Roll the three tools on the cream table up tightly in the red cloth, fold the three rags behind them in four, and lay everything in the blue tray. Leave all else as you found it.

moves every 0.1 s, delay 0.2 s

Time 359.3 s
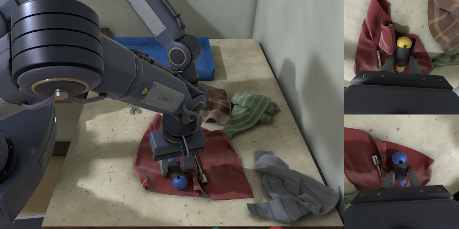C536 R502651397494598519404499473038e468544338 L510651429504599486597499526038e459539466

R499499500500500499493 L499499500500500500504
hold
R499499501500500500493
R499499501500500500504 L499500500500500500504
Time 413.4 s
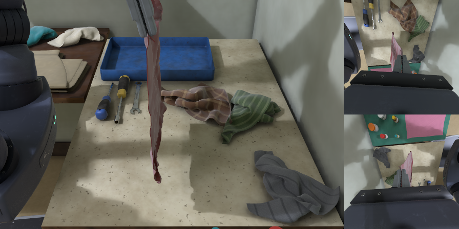C536 R492555373524597500403524501002e409509336 L492555434525597500597475499002e413508478

hold
hold
hold
hold
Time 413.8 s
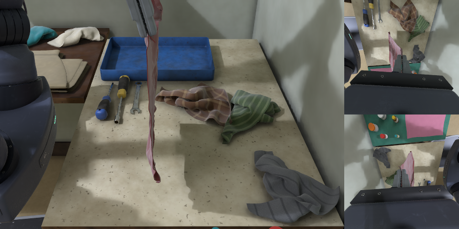C536 R492555373524597500403524501002e409509336 L492555434525597500597475499002e413508478

hold
hold
hold
hold
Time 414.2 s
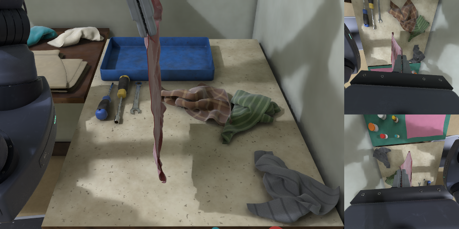C536 R492555373524597500403524501002e409509336 L492555434525597500597475499002e413508478

hold
hold
hold
hold
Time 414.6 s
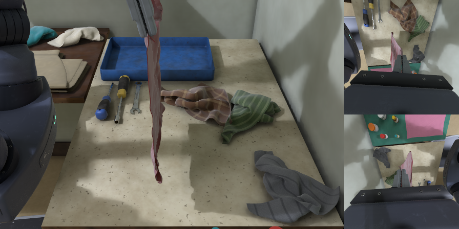C536 R492555373524597500403524501002e409509336 L492555434525597500597475499002e413508478

hold
hold
hold
hold
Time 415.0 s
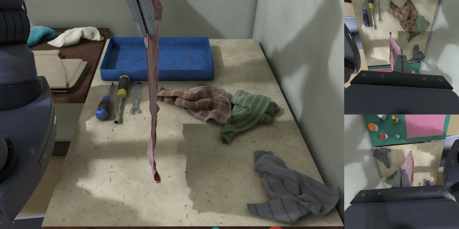C536 R492555373524597500403524501002e409509336 L492555434525597500597475499002e413508478

hold
hold
hold
hold
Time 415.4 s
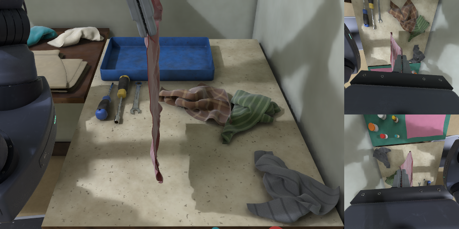C536 R492555373524597500403524501002e409509336 L492555434525597500597475499002e413508478

hold
hold
hold
R502500500 L502500500
R506502499500500499500 L506502500
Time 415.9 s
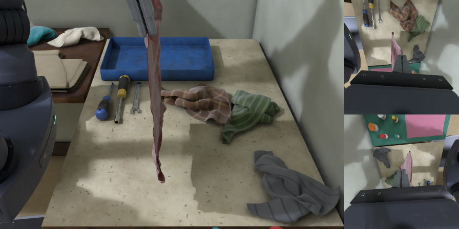C536 R492555373524597500403524501002e409509336 L492555434525597500597475499002e413508478

R513505499 L514504500
R520506498 L520506499
R526508498 L526508498
R529509497 L530510498
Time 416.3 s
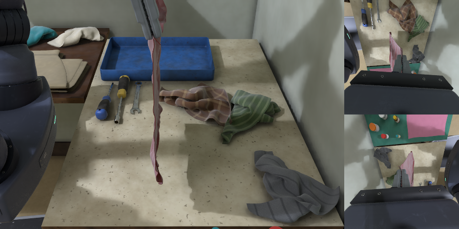C536 R497557373524597500403524501002e414509337 L497556434525597500597475499002e417509476

R530510497 L531510498
R530509498499500499500 L530510499
R529509498 L529509499
R527508499 L527509499
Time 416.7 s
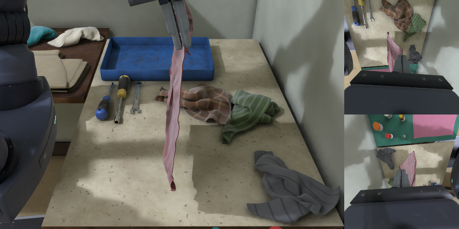C536 R508560372524597500403524501002e425511338 L508560433524597500597476499002e428512471

R522508498e522508500 L522508499
R518507499 L518507499
R514506500 L515505500
R513504501 L513505501
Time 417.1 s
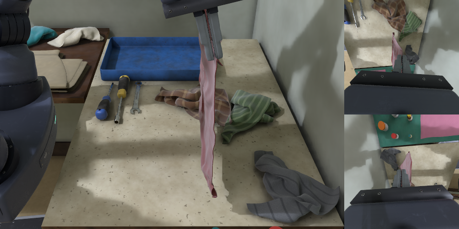C536 R519564371525597499403525500002e434514339 L519564432525597500597475499002e436517467

R512505501500500499500 L512505501
R512505500 L512506501
R512505500 L512505500
R512505500 L512506500
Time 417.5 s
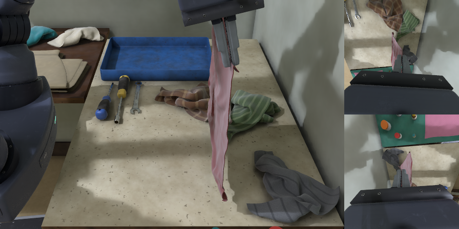C536 R525567371525597500403525500002e439516340 L525567432525597500597475499002e441520465

R510507501 L510506501
R508508501 L508508501
R505511501 L505511501
R502515500 L502515500
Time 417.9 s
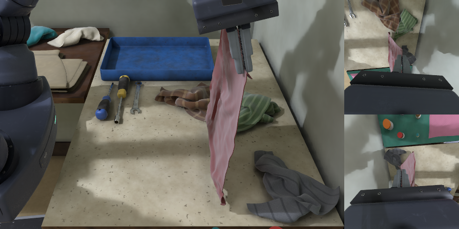C536 R530569371525597500403525500002e443518340 L530569432525597500597475499002e445523463

R497518500 L497518500
R492519501 L492519501
R486518501 L486519501
R482519501500501501500 L482519501
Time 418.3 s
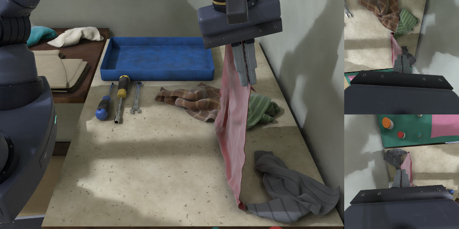C536 R531576370525597499403525500002e443519340 L531576432525597500597475499002e444523465

R478519500 L478519501500500501500
R477519500500500501500 L476519501
R476518500 L475519500500500501500
R476518501500500501500 L475518500500500501500
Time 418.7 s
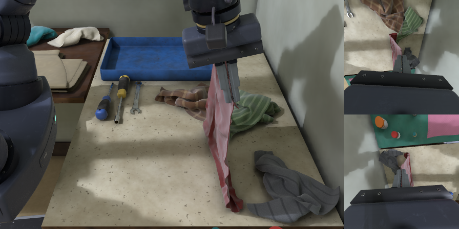C536 R523585371524597499403524501002e438517338 L524585432524597500597476499002e439519468

R474520501 L475519500500500502500
R474520501500500501500 L475520500
R474520500500500502500 L474520500
R475520500 L474520501499500501500
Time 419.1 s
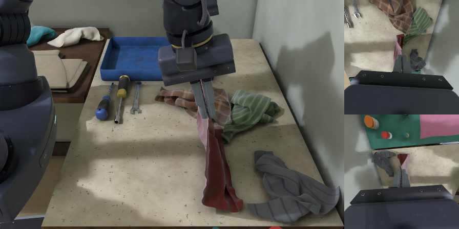C536 R514593371523597499403523501002e432514336 L514593432522597500597478499002e434516471

R474522500 L473521501499500502500
R474522500500500501500 L474522501500500502500
R473522500500500502500 L473522500
R473521500 L473522500500500501500e493497498
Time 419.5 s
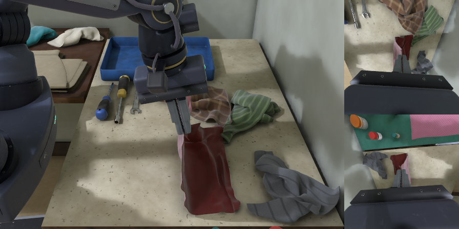C536 R503602371522598499402522501002e428513336 L504602432521598499598479500002e430514473

R473521501500500501500 L473522501500500502500e494497498
R473522501500500501500 L474522500e496498498
R473522501 L474522501e496498499
R473522500500500501500 L473522501500500501500e496498498
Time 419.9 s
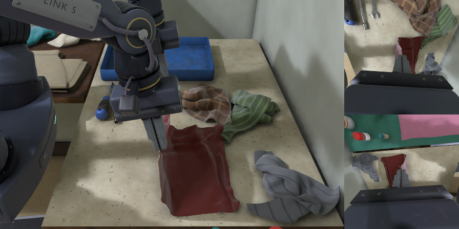C536 R493611371520598499402520501002e425512336 L493611432519598500598481499002e428513472

R473522500 L472522500
R474522500500500501500 L473521500
R473522501 L473522500
R473522501 L473522501
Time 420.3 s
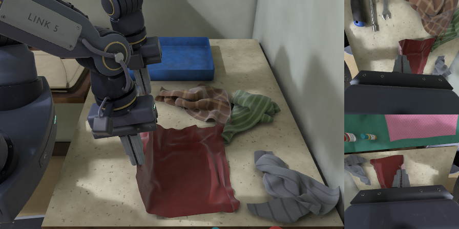C536 R482621371519598499402519501002e424512336 L482621432518598500598482500002e426512471

R474522500500500501500 L474522501500500501500
R474522500 L474522500
R474523500 L475523500500501501500
R475522500 L475523500
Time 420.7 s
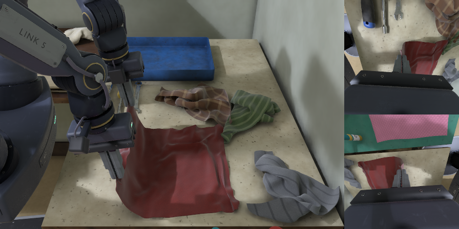C536 R472630371517599499401517501002e426512336 L472630432517599500599483500002e426512467

R476523500 L475523500500500501500
R477523501500500501500 L476523501
R477524501 L477523501
R478523500e530513506 L478522500
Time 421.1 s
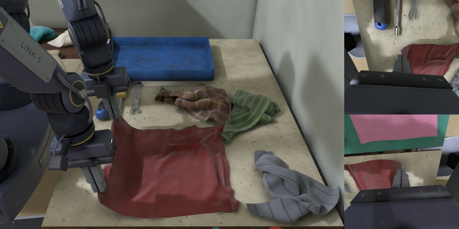C536 R462640371517599499401517501002e433514339 L462640432516599500599484499002e428513459

R481519500e528514501 L482518500
R485515500 L485516501
R490510501500500500500 L489511501
R494506501 L493506500500500501500
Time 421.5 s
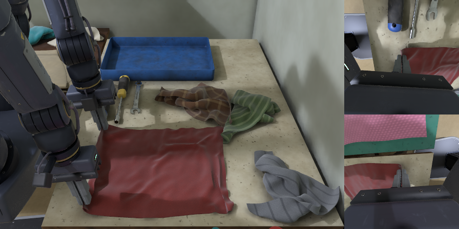C536 R454649371516599500401516501002e445520340 L454648432516599500599484499002e428515445

L497502500
hold
hold
hold
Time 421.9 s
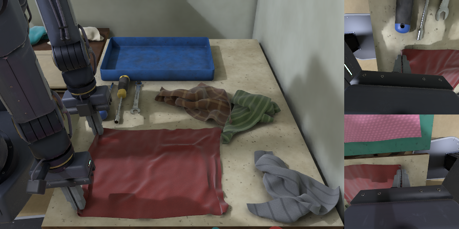C536 R452651371516599500401516501002e448522340 L452651432515599500599485499002e429516442

R499500500500500500528 L499500500500500500524
hold
hold
R499499501 L499499501
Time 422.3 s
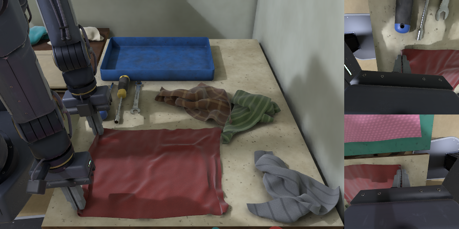C536 R452651371516599500401516501002e448522340 L452651432515599500599485499011e429517442

hold
hold
hold
hold
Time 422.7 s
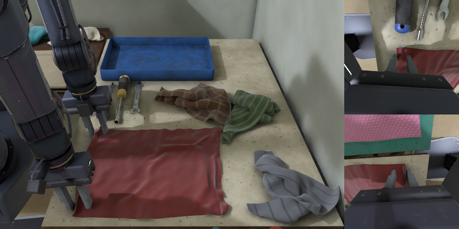C536 R452651371516599500401516501030e448522340 L452651433515599500599485499026e429516442

R499498500 L499498500
R499496500500500501500 L499496501
R499491500500500502500 L499492501499500501500
R500486501500500503500 L499487501499500502500
R501482504500500503500 L500482503499500502500
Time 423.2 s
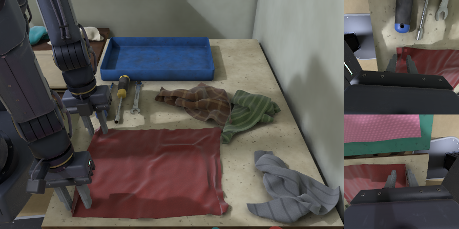C536 R451650371515599500401515501030e445520341 L452650433515599500599485499026e429515446

R501479508501500504500 L500480506500501503500
R500480514502500505500 L502481511500500503500
R500483522503500504500 L505484516499500503500
R500487529503500503500 L508487522499500503500
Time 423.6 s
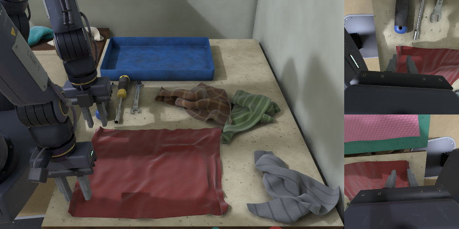C536 R452642374509600501400509501030e433514340 L452642435510599499599490499026e427512462

R500489534503500503500 L510490527499500503500
R501490537504499503500 L511491529498500503500
R501490537505500502500 L510492529498500503500
R501490537505500502500 L510492528499500503500
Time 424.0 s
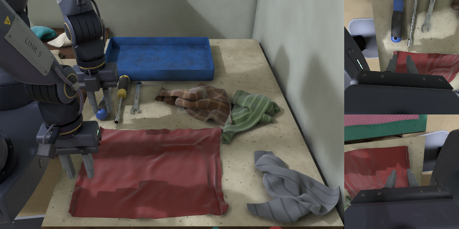C536 R453637387505600506400505501030e435514342 L456637445506600497600494499026e425512477

R501490537505500502500 L510491528499500502500
R501491537504500502500 L511492527499500502500
R501492537504500502500 L511494527499500502500
R500494537504499502500 L510497526499500502500
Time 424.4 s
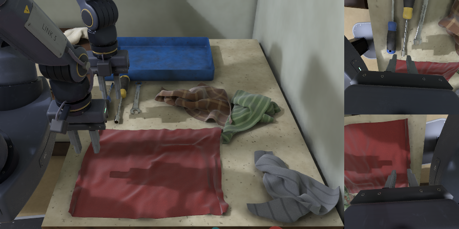C536 R454633402502599512400502501030e440515347 L461634456502600495600497499026e421513487

R498497537503499501500 L509500525499500501500
R497500537503500500500 L509504522499500501500
R497502537 L509507521499500500500
R497503536502500500500 L508508520499500500500
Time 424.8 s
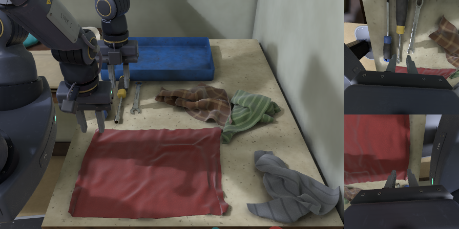C536 R454632416500599515400500500030e446517356 L465634466500600494600500499026e421515492

R496503537502500500500 L508507520499500500500
R496503537503500500500 L508508520499500500500
R496503538503500500500 L509508520499500499500
R496503536 L509508519499500499500
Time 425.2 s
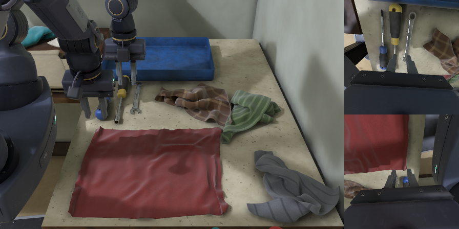C536 R453633433500598519400500501030e451519368 L469638475500600492600500499026e424517496

R496502532502500500500 L508506517499500500500
R497502524 L505505513499500500500
R498501516 L503503509
R499500508501500500500 L501501504
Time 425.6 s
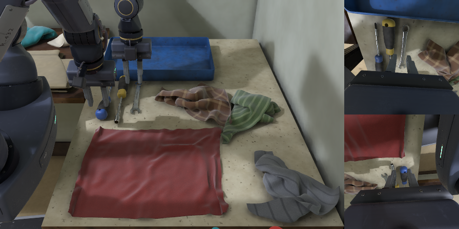C536 R452634446500598521400500501030e453522378 L472640482500599490600500499026e426520500

hold
R499499500
hold
hold
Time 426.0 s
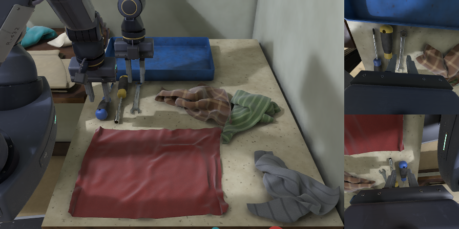C536 R451635449500598522400499501030e453523380 L473641484500599490600500499026e426521501

R499500499
hold
L500499498
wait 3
R499500501500500499514 L499501499500500500494
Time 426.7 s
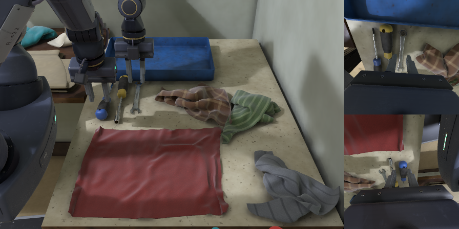C536 R451635449500598522400499501030e453523380 L473641483500599490600500499026e426521501

R499502503 L499502500
R499504507500501500500 L499504500501500500500
R499506510 L499505501
R498508513500501500500 L498507501501500500500
R497510514499501499500 L498509502502500500500
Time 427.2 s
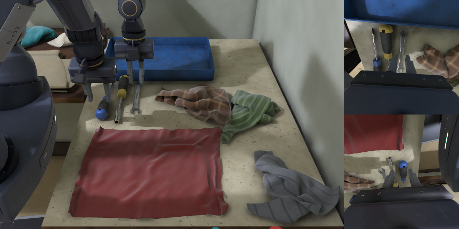C536 R451636451500598521400500501044e454524383 L473643484500600490600500499020e428521500

R498511513 L498509501
R498511512500501500500 L499509501
R499512510500501500500 L499508500501500500500
R498513507 L499508500
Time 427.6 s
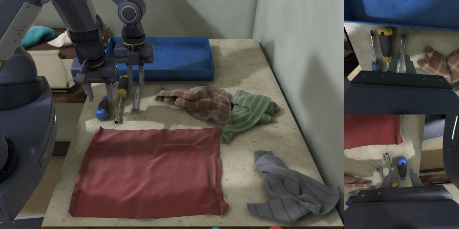C536 R451641457501598520400500503044e454527391 L473646484500600492600500499020e431523500

R499514505 L499508499
R499515504 L499508500
R500514503 L499508499
R499511502 L499506499
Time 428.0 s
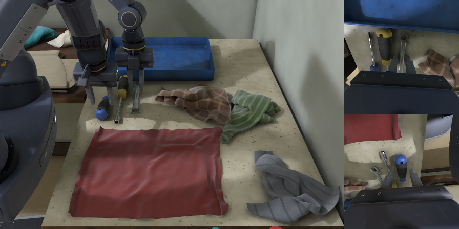C536 R451646460501598520400500503044e454531397 L473650485500600493600500499020e434525500

R499508501 L500504499
R499505500 L500502499
L499501499
hold
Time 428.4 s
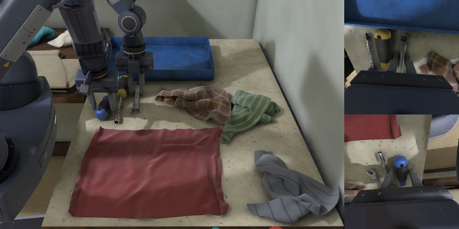C536 R451651461501598520400500503044e455533400 L473653485500600493600500499020e436526500

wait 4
R500500499
hold
hold
hold
R499499499500500500492 L500499499500500500492
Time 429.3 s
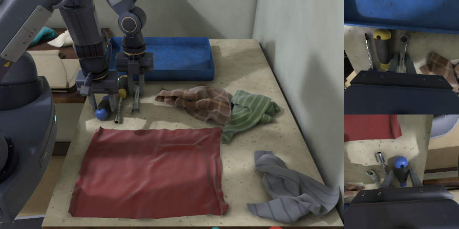C536 R451651461501598520400500503044e455533400 L473653485500600493600500499020e436526500

hold
hold
hold
L499499499500500500495
hold
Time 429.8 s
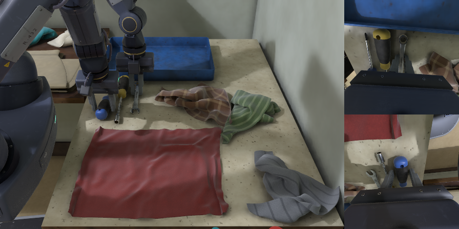C536 R451651461501598520400500503044e455533400 L473653485500600492600500499013e436526500

L499499499501500500495
R499500499500500500492
hold
R499500499500500500492 L499500500500500500500
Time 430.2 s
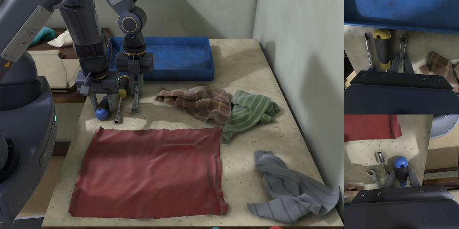C536 R451651461501598520400500503033e455533400 L473653485500600493600500499012e436526500

hold
R499500499500500500492
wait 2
R499497498 L500496499
R499493498 L500493498
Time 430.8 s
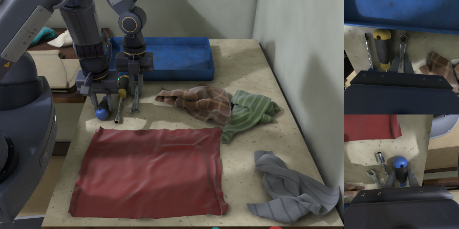C536 R451651461501598520400500503032e455533400 L473653485500600493600500499012e436526500

R500486497 L500486497
R500481495 L499480496
R501477491 L500476494
R501478487 L500477491
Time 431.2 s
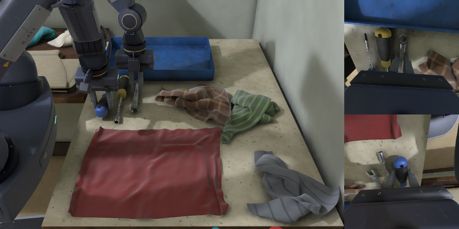C536 R451647460501598520400500503032e454530397 L473648484500600493600500499012e432523500

R502482480e502490475 L501482485
R503488474e502491473 L501487479500499500500
R504492468500499500500e501491471 L502492475
R504495466e500492471 L502494473
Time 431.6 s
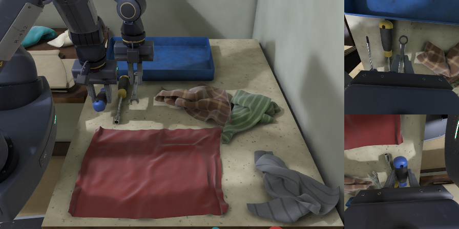C536 R452639453501598520400500503032e454525387 L473641479500600493600500500012e428520497

R504495464 L502495471
R504496464 L503496471
R504496465500499500500 L503496471
R504496465 L503496472
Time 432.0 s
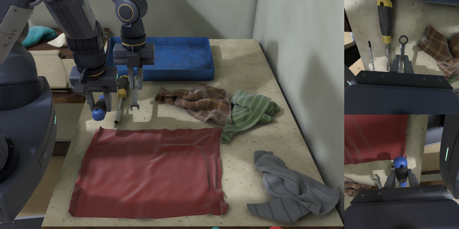C536 R454638438501598520400500502032e453522374 L475639467500600493600500500012e431519492

R504496464 L502496471500499499500e507498482
R503497465 L502498471
R503498466500499500500 L502501471
R504499467 L502503471
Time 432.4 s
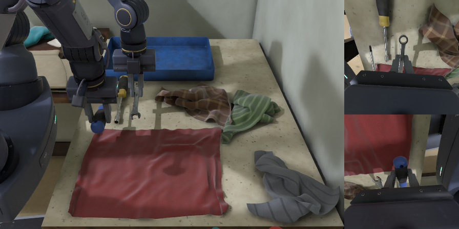C536 R455636424500598520400500501032e451519361 L476638456500600493600500501012e433518485

R505500468 L502505470
R504500468 L502506469
R504500469499499500500 L502506469
R504500469 L502506470500499500500
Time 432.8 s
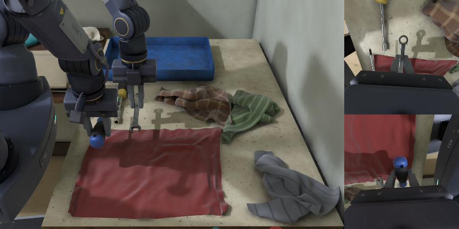C536 R457636411500598520400500500032e447518350 L477640443500600493600500501012e439520477

R504501469500499500500 L502506470
R504501468 L502507470
R504501469500499500500 L502508471
R504501471 L502508475
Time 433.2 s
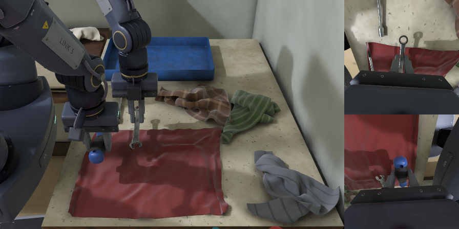C536 R459637397500598520400500499032e442518340 L478643431500600494600500502012e444522468

R505501472 L501510479
R504501474 L500511484
R504501477 L499512488
R504502481 L499511492
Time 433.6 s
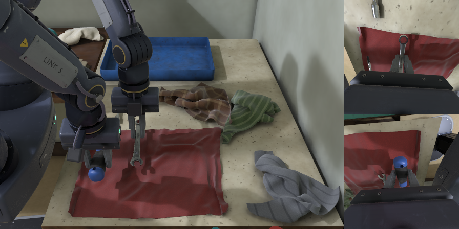C536 R461638386499598520400500498032e437518333 L479647422500600494600500502012e448526461

R503501487500499499500 L500508495
R501500493 L500505497
R500499497
hold
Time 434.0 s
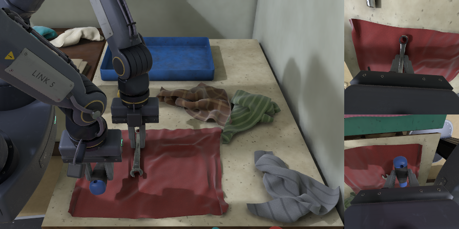C536 R463638380500598520400500497032e434518330 L479651419500600494600500502012e450528457

hold
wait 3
R499500502 L498499502
hold
hold
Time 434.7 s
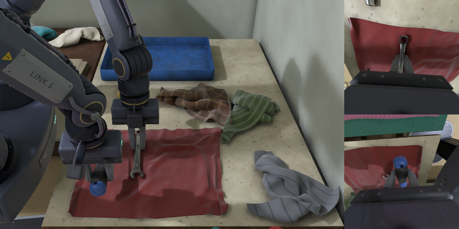C536 R463638379500598520400501497032e434518330 L479651419500600494600500502012e450528457

R499499501
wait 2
L500500500
L500501500
L500502500499499500500
